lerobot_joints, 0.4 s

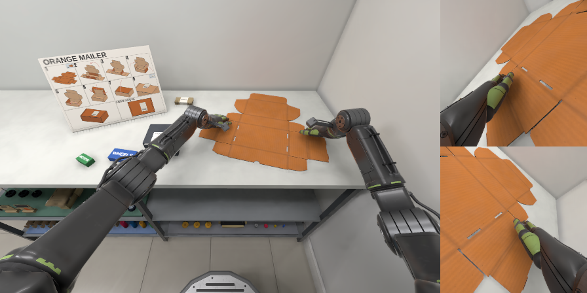R joints 40 36 -18 75 36 -80 11, 581 -374 804, -16 2 -99, 98 -9 -16, 30, tips 55 104 74, 26 143 97, 4 155 100, -17 145 97, -40 121 88. L joints 60 0 -47 39 38 -48 2, 691 15 778, 8 -3 -100, -89 44 -8, 30, tips 55 -104 74, 26 -143 97, 4 -154 101, -18 -145 97, -40 -121 87. Torso joints 369. Base. Head 0 47. Camera 101 -1 1338, 68 0 -73, 0 -100 0
{"right_j1.pos": 40.3, "right_j2.pos": 35.8, "right_j3.pos": -18.4, "right_j4.pos": 75.4, "right_j5.pos": 36.1, "right_j6.pos": -80.0, "right_j7.pos": 10.9, "right_grip.pos": 31, "right_thumb_x.pos": 55.1, "right_thumb_y.pos": 104.0, "right_thumb_z.pos": 74.0, "right_index_x.pos": 26.5, "right_index_y.pos": 143.0, "right_index_z.pos": 96.6, "right_middle_x.pos": 4.2, "right_middle_y.pos": 154.7, "right_middle_z.pos": 100.3, "right_ring_x.pos": -17.4, "right_ring_y.pos": 144.8, "right_ring_z.pos": 96.9, "right_little_x.pos": -39.6, "right_little_y.pos": 121.0, "right_little_z.pos": 87.8, "left_j1.pos": 60.5, "left_j2.pos": 0.3, "left_j3.pos": -47.4, "left_j4.pos": 39.4, "left_j5.pos": 38.3, "left_j6.pos": -47.6, "left_j7.pos": 2.0, "left_grip.pos": 31, "left_thumb_x.pos": 55.2, "left_thumb_y.pos": -103.8, "left_thumb_z.pos": 74.2, "left_index_x.pos": 26.5, "left_index_y.pos": -143.0, "left_index_z.pos": 96.5, "left_middle_x.pos": 4.3, "left_middle_y.pos": -154.4, "left_middle_z.pos": 100.7, "left_ring_x.pos": -17.6, "left_ring_y.pos": -144.9, "left_ring_z.pos": 97.0, "left_little_x.pos": -39.6, "left_little_y.pos": -121.3, "left_little_z.pos": 87.5, "t1.pos": 369.2, "forward.pos": 0.0, "left.pos": 0.0, "turn_left.pos": 0.0, "pan.pos": 0.0, "tilt.pos": 46.9}

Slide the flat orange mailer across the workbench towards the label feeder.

{"right_j1.pos": 37.1, "right_j2.pos": 36.5, "right_j3.pos": -17.9, "right_j4.pos": 80.3, "right_j5.pos": 37.2, "right_j6.pos": -81.9, "right_j7.pos": 12.1, "right_grip.pos": 30, "right_thumb_x.pos": 55.9, "right_thumb_y.pos": 104.4, "right_thumb_z.pos": 74.5, "right_index_x.pos": 26.5, "right_index_y.pos": 143.8, "right_index_z.pos": 96.3, "right_middle_x.pos": 5.2, "right_middle_y.pos": 151.8, "right_middle_z.pos": 104.0, "right_ring_x.pos": -17.4, "right_ring_y.pos": 145.1, "right_ring_z.pos": 96.6, "right_little_x.pos": -39.7, "right_little_y.pos": 123.1, "right_little_z.pos": 85.0, "left_j1.pos": 54.9, "left_j2.pos": 5.8, "left_j3.pos": -48.5, "left_j4.pos": 55.8, "left_j5.pos": 33.1, "left_j6.pos": -56.1, "left_j7.pos": 11.7, "left_grip.pos": 30, "left_thumb_x.pos": 55.2, "left_thumb_y.pos": -103.7, "left_thumb_z.pos": 74.2, "left_index_x.pos": 27.2, "left_index_y.pos": -143.7, "left_index_z.pos": 97.4, "left_middle_x.pos": 4.4, "left_middle_y.pos": -152.3, "left_middle_z.pos": 102.7, "left_ring_x.pos": -17.4, "left_ring_y.pos": -145.0, "left_ring_z.pos": 97.8, "left_little_x.pos": -39.7, "left_little_y.pos": -123.1, "left_little_z.pos": 85.0, "t1.pos": 369.0, "forward.pos": 0.0, "left.pos": -0.2, "turn_left.pos": 0.0, "pan.pos": 0.0, "tilt.pos": 46.9}
